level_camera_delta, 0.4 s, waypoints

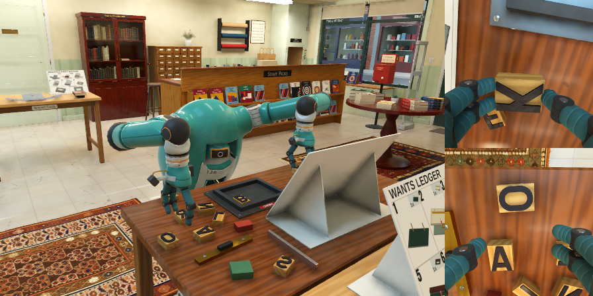R -109 448 805, 2 100 0, -62 1 78, 70, tips 0 -44 145, 12 43 147, -12 43 147. L 302 439 1153, 0 100 -2, -65 1 76, 45, tips 0 32 145, 12 -31 146, -12 -31 146. Base. Camera 529, 1 30 95, 100 -2 0

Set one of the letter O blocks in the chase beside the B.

R471518467501499501501t500500500i500500500m500500500 L500500500500500500485t500483496i500513497m500513497
